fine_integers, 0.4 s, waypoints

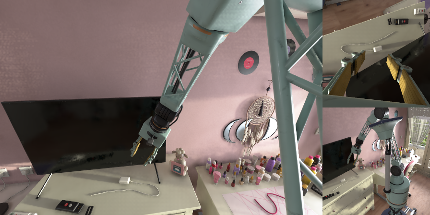R 577 335 504, 16 42 -89, 30 84 45, 74. Base. Camera 73 212 978, 94 2 -34, 2 -100 0
57668,33498,50413,5092,29334,7001,7376,0,0,0

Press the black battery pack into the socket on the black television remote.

54134,44313,41531,12076,29559,7386,7376,-16,12,5
